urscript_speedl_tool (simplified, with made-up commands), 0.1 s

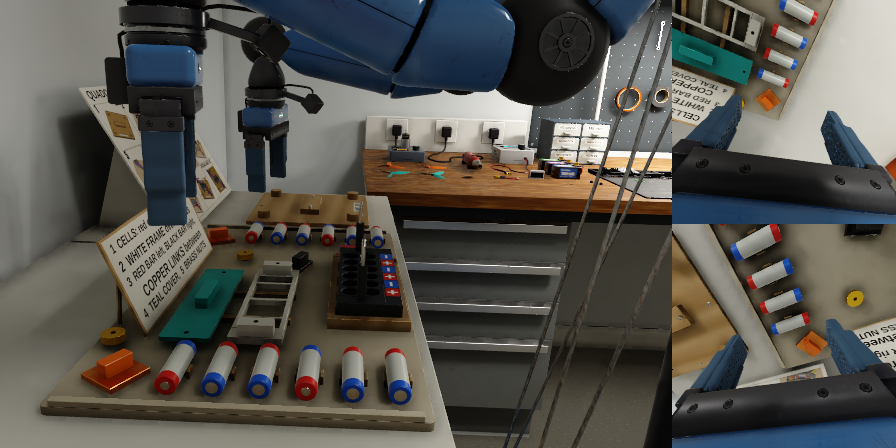R -113 189 907, 1 100 4, -23 5 -97, 94. L -138 113 451, 0 100 -3, 18 -3 -98, 94. Base. Camera 312, 1 29 96, 100 -3 0

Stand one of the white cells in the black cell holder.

right: speedl(in_tool([0.167, -0.019, 0.055, 0.26, -0.02, 1.19]), a=5)
right: rq_move(109)
left: speedl(in_tool([0.077, -0.018, 0.129, -0.24, -0.08, -1.13]), a=5)
left: rq_move(109)
set_base([0.000, 0.000, 0.00])
